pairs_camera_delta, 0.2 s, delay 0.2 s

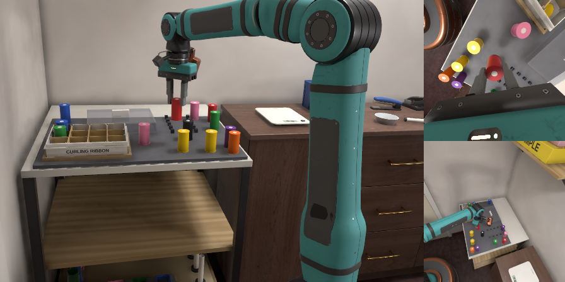R -110 -126 1232, -5 93 36, -92 -19 35, 34. Camera 481, 6 -93 -35

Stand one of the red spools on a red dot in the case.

position x=-106 y=+14 z=-49 rotation rx=-0.2 ry=-0.1 rz=+0.3 grip=-6
